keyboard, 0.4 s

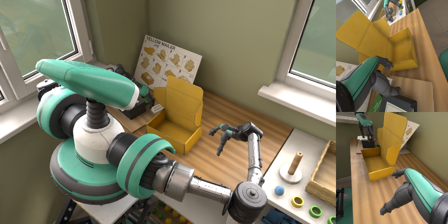R 202 947 834, -43 90 -5, -14 -1 99, 96, tips 15 -12 123, 24 105 124, 7 106 125, -10 40 66, -22 39 60. L -140 954 1102, 1 100 0, -98 1 21, 65, tips 16 -10 125, 24 -89 126, 6 -90 126, -10 -40 65, -21 -39 58. Base. Camera 1886, -1 67 74, 100 1 0

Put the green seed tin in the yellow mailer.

R> d3 s1 q1 L> a10 w88 q15 z16 thumb 0 10 0 index 0 -5 -1 middle 0 -4 0 ring 0 0 2 little 0 -1 1
